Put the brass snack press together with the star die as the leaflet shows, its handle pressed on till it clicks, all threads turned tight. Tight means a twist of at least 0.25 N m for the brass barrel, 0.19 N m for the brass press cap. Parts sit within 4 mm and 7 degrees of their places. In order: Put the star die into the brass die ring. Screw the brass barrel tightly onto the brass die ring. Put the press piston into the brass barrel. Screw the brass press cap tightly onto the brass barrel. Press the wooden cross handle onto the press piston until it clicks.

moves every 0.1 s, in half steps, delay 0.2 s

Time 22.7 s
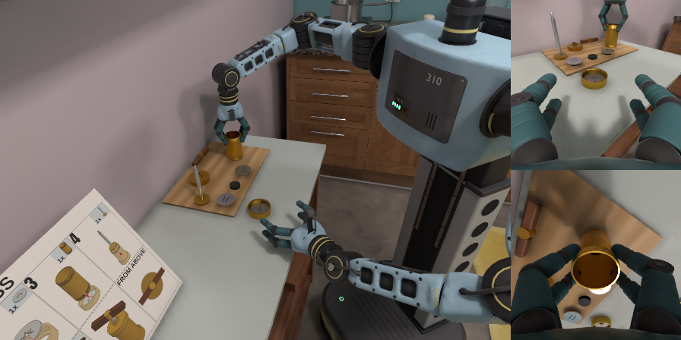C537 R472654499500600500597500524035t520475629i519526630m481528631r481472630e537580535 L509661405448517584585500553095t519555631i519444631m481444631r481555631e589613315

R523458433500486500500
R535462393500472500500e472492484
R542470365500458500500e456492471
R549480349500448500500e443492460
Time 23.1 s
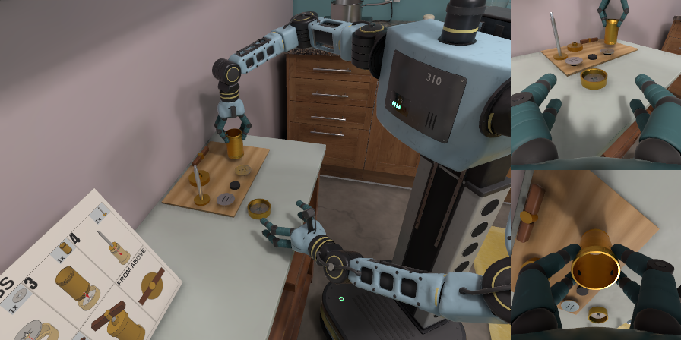C537 R474649491500600500595500531035t520475629i519526630m481528631r481472630e536579535 L510660405448517584585500553095t519555631i519444631m481444631r481555631e589613315

R552486344500442500500e434494448
R553488342500440500500e426494437
R553488342498438500500e424494421
R553490342498440500500e423494409
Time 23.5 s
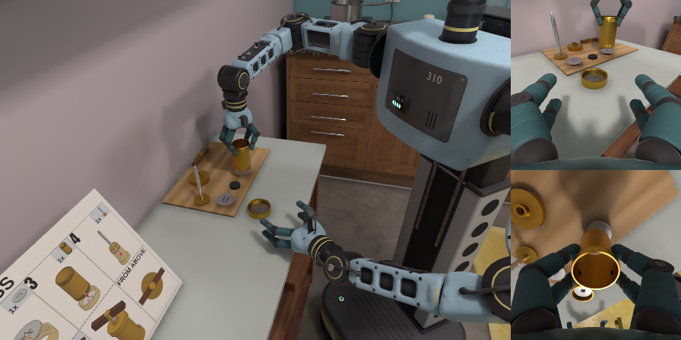C537 R482646465500600500581500559035t520475629i519526630m481528631r481472630e526578527 L509661405448517584585500553095t519555631i519444631m481444631r481555631e589613315

R552492346498442499500e427496400
R546500362500450498500e436498400
R539508386498460499500
R527518424498476500500
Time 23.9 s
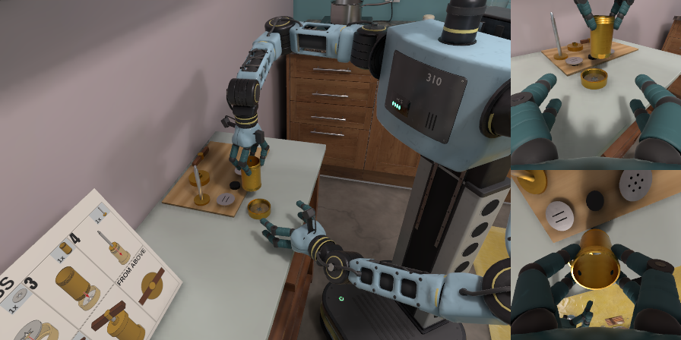C537 R490645440500600500557500582035t520475629i519526630m481528631r481472630e513577511 L509661405448517584585500553095t519555631i519444631m481444631r481555631e589613315

R517524459498488500500
R508518484
hold
hold
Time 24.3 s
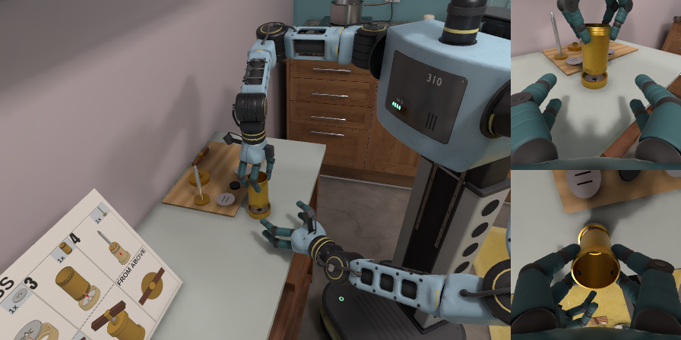C537 R493649430500600500548500588035t520475629i519526630m481528631r481472630e509578503 L510661405448517584585500553095t519555631i519444631m481444631r481555631e589613315

hold
R502498500
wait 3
R500498502
hold
hold
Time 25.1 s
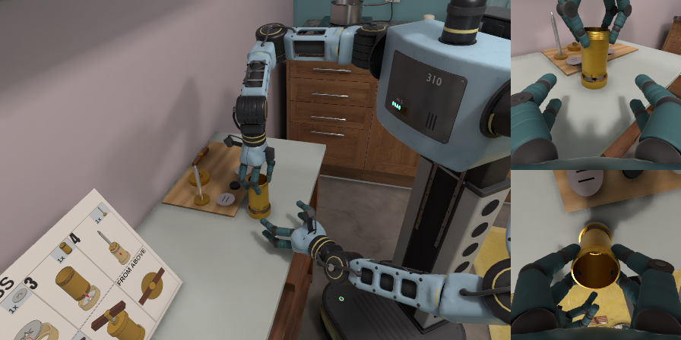C537 R493650430500600500548500588035t520475629i519526630m481528631r481472630e509579503 L510661405448517584585500553095t519555631i519444631m481444631r481555631e589613315

hold
R502498501495500497500t499527489i501456475m501454474r501546474 L497502507
R501500504490500492500t499529487i501454471m501452470r501549470 L492506516
R497504507485500489500i501454471m501452470r501549470 L484512526
R496508507483500490500i501454471m501452470 L479514532
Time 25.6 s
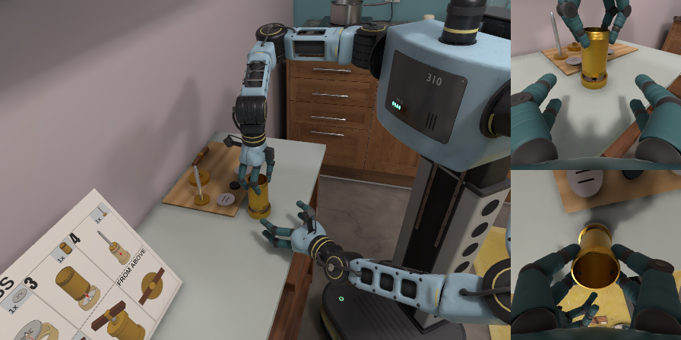C537 R493650430501600499548501588035t520475629i519526630m481528631r481472630e510579504 L509661405448517584585500553095t519555631i519444631m481444631r481555631e588614316

R497508507488500493500 L475516535
R499506506 L476516537
R499502504 L478516536
R499500506 L478516536
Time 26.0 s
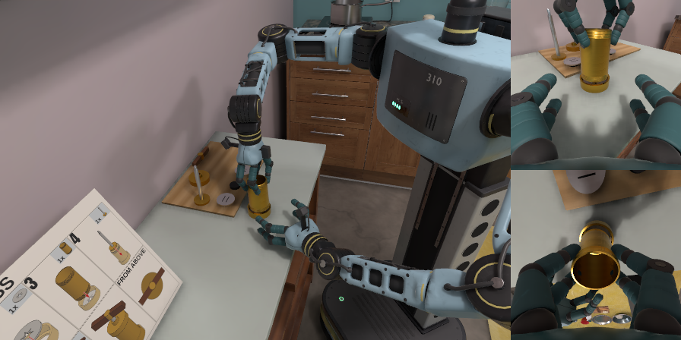C537 R492651431507599490548505588035t520475629i519526630m481527630r481472630e511581508 L505663410448517584585500553095t519555631i519444631m481444631r481555631e584617321

R499498506500500502500 L478514536
R499498506 L476514537
R501498504505500505500 L476512538
R502500500508500506500 L476510538
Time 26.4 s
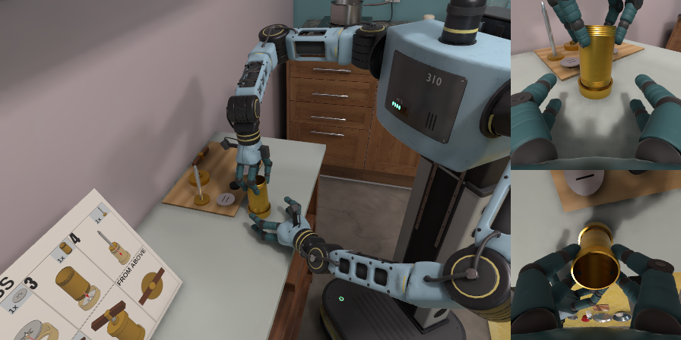C537 R492652432507599490548505588035t520475629i519526630m481527630r481472630e512581508 L501666417448517584585500553095t519555631i519444631m481444631r481555631e579619327

R503500497512500507500 L476508538
R505500495512500507500 L476506538
R506502492512500507500 L478504538498500500500
R506502492510500506500 L482500535
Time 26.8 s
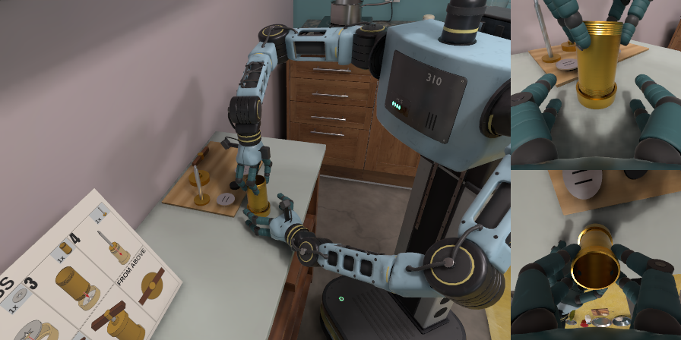C537 R492652432504600495548503588035t520475629i519526630m481527630r481472630e511580506 L496668423448517584585500553095t519555631i519444631m481444631r481555631e575621334

R505504495i501454470m501452469r501549469 L485498530
R505504497i501454470m501452469r501549469 L487498524
Ri501454471m501452469r501549469
hold
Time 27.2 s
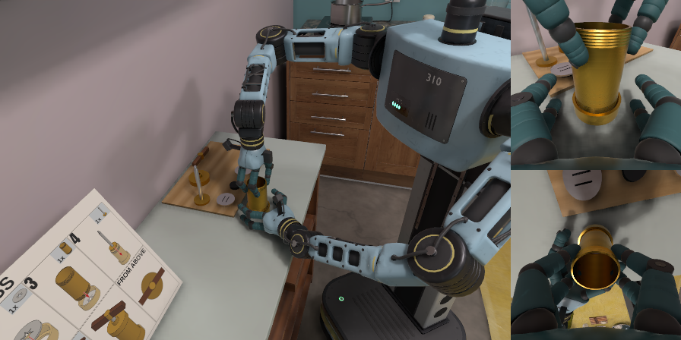C537 R492653431501600500548500588034t520475629i519525630m481527630r481472630e509581504 L493669429448517584585500552095t519555631i519444631m481444631r481555631e572622339

L502498501
Ri501454471m501452470r501549469
hold
hold
Lm500513501r500487501
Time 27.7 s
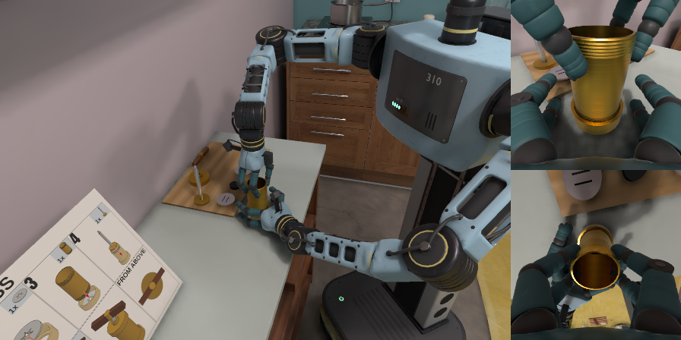C537 R492654431501600500548500588034t520475629i519525630m481527630r481472630e509581503 L492669430448518584585500553095t519555631i519444631m481444631r481555631e571622340

Lm500522502r500478502
Lm500522501r500478501
Ri501454471m501452470r501549469 Lm500520500r500480500
Ri501454471m501452470r501549469 Lm500519499r500479498
Ri501454471m501452470r501549469 Lm500521498r500479498
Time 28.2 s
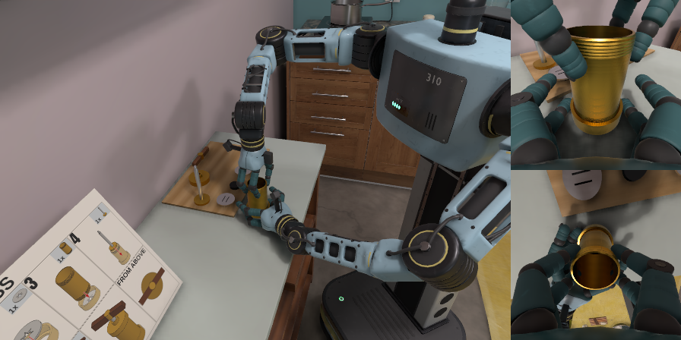C537 R492654431501600500548500588034t520475629i519525630m481527630r481472630e509581503 L492669430448518584585500553095t519555631i519444631m481462633r481540633e571622340

Ri501454471m501452470r501549469
Ri501454471m501452470r501549469
Ri501454471m501452470r501549469
Ri501454471m501452470r501549469
Ri501454471m501452470r501549469
Ri502454471m501452470r501549469
Ri502454471m502452470r501549469
Ri502454471m502452470r502549469
R504500499500508500500i502454471m502452470r502549469
R504500499500522500500t498529488i502454471m502452470r502549469
R504500499500548500500i502454471m502452470r502549469e500500498
R504500499500582500500i502454471m502452469r502549468
R504500499500612500500i502454471m502452469r502549468
